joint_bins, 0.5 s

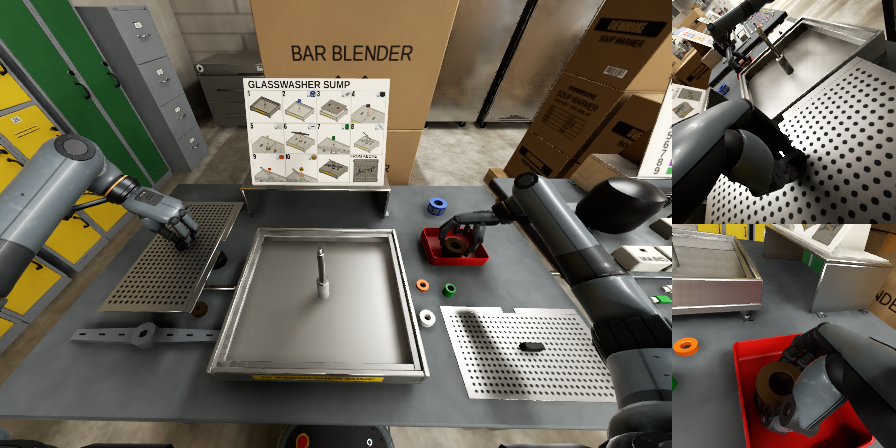R joints 30 53 -11 73 97 -90 -38, 558 -354 34, -34 27 -90, 63 78 0, 50, tips 17 12 123, 26 78 124, 6 78 125, -13 42 57. L joints 19 68 1 97 110 -100 -68, 490 376 142, 0 -2 -100, 3 100 -2, 8, tips 16 -35 123, 25 -59 125, 6 -59 124, -14 -43 56. Torso joints 596. Base. Head 0 45. Camera 132 0 554, 71 0 -71, 0 -100 0

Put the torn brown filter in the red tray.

128 128 128 128 128 128 128 146 126 106 131 129 141 130 128 141 131 128 128 128 128 128 128 128 128 128 128 0 128 128 128 128 128 128 128 128 128 128 128 128 128 128 128 128 128 128
